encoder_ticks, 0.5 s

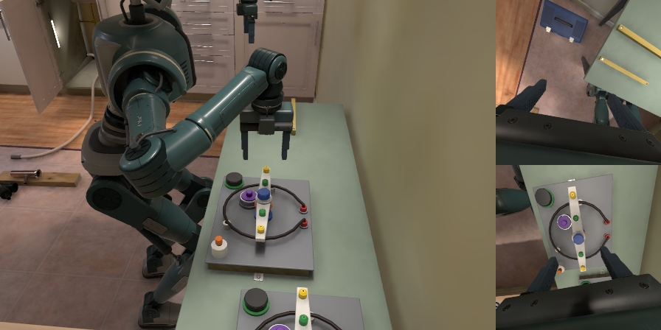R joints 54 89 -31 126 -76 109 138, 304 -374 232, 0 0 -100, 99 -15 0, 77. L joints -17 113 25 106 113 -89 25, 387 402 250, 0 0 -100, 0 -100 0, 110. Torso joints 279. Base. Camera 155 -1099 741, 12 80 -59, 99 -15 0
2662,3060,1697,3485,1182,3285,3617,77,1851,3338,2331,3257,3334,1032,2330,110,279,0,0,2048

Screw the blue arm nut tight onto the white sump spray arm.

2674,3044,1708,3476,1188,3313,3625,80,1851,3338,2331,3257,3334,1032,2329,110,279,0,0,2048
